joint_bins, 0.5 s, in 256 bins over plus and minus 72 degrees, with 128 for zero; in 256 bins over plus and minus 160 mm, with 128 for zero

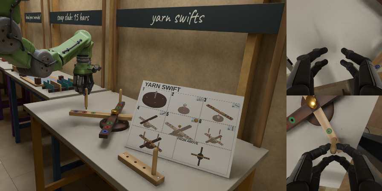R joints -40 -22 66 67 122 144 -44, 374 42 166, 1 -1 -100, -89 -45 0, 9, tips 18 -14 146, 18 11 146, -18 4 145, -18 -5 145. L joints 7 -21 59 68 129 135 -156, 453 246 125, 0 0 -100, -14 -99 0, 34, tips 18 25 147, 18 -25 146, -18 -25 147, -18 25 146. Torso joints 827. Base. Camera 43 -1011 470, 53 81 -27, 85 -53 7

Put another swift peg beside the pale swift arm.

125 131 123 129 131 124 134 0 128 128 128 128 128 128 128 128 128 128 128 128 128 128 128 128 128 128 128 68 128 128 128 128 128 128 128 128 128 128 128 128 128 128 128 128
